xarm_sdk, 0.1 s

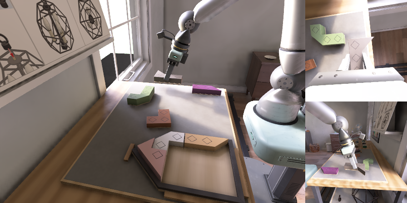R 500 13 81, 33 0 -95, -3 -100 -1, 38. Base. Camera 394 724 392, 21 -83 -53, -97 -23 -2
arm.set_servo_cartesian([500.2, 13.0, 81.2, -179.5, -19.0, -2.2])
arm.set_gripper_position(295)
base.move(0.0, 0.0, 0.0)

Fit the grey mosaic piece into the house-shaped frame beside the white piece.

arm.set_servo_cartesian([488.4, 55.3, 103.3, -176.0, -17.9, -11.8])
arm.set_gripper_position(234)
base.move(0.0, -0.2, 0.0)
